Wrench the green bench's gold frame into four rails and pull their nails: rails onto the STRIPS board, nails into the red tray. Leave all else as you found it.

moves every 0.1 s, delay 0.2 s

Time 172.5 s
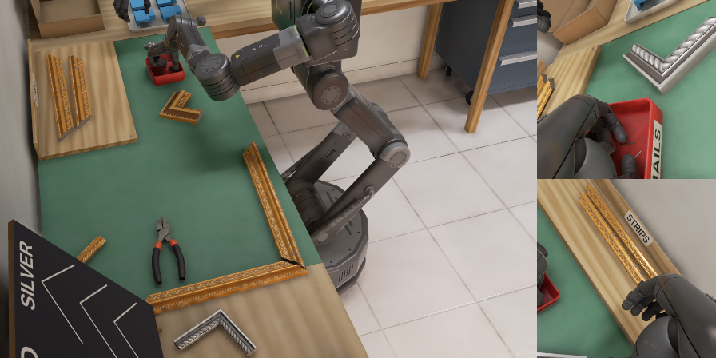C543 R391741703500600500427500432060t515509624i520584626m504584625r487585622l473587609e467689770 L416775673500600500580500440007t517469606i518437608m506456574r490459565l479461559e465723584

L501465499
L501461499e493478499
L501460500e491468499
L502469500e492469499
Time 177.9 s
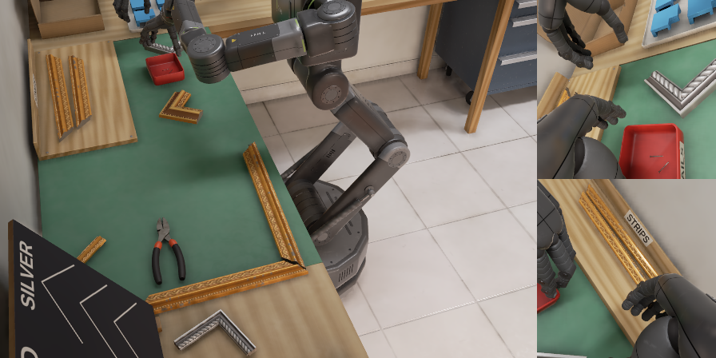C543 R391741703500600500427500432060t515509624i520584626m504584625r487585622l473587609e467689770 L416753673500600500580500440096t515512623i521394624m504394625r487393621l472396602e461708582

R540505448500463500500e484497490 L513498428500494500500e518500437
R540505448500463500500e480496487 L514498428500494500500e522498440
R539506450500464500500e476497483 L514498431500494499500e527497443
R540507451500464499500e471499478 L514498431500494499500e532497445
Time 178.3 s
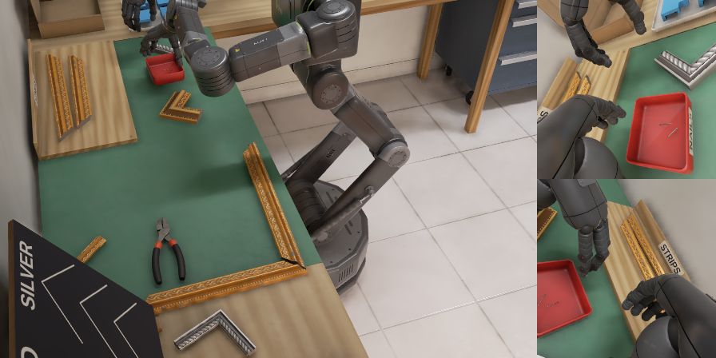C543 R401743690500600500454500411060t515509624i520584626m504584625r487585622l473587609e463688768 L419753655499600500583500444096t515512623i521394624m504394625r487393621l472396602e465708565

R539506452499464499500e468499472 L514497432500494500500e537496448
R539506451499464500500 L514497432500494500500e541495451
R539506450500464500500 L514497432500494499500e544493455
R539507450500464500500 L514498432499494499500e547493459
